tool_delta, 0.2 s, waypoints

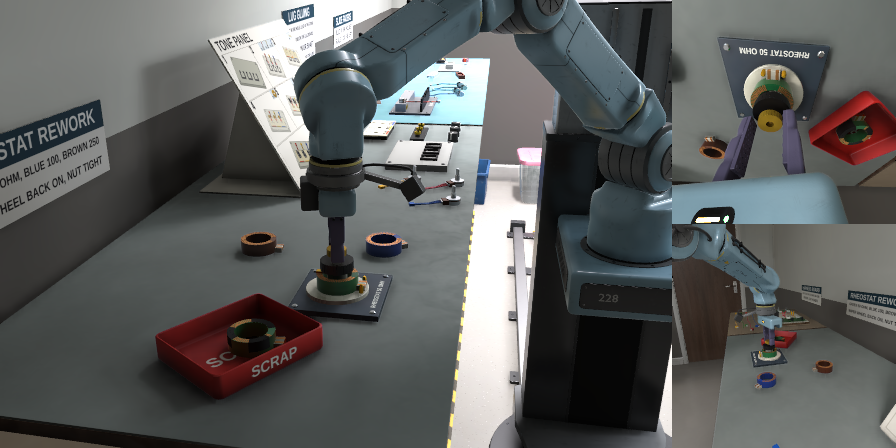R -6 335 792, -1 100 0, 7 0 -100, 32. Camera 405, -1 35 94, 100 2 0

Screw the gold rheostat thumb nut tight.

R507498500500500443500
